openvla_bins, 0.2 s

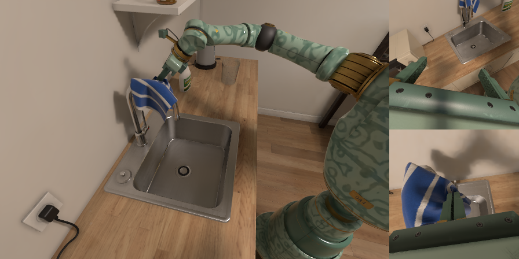R -130 -199 706, -64 46 62, 16 -71 69, 2. L 353 93 213, -73 9 68, 66 -15 73, 110. Camera 1605, 1 -70 -71

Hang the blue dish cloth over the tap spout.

128 128 128 128 128 128 9 128 128 128 128 128 128 255
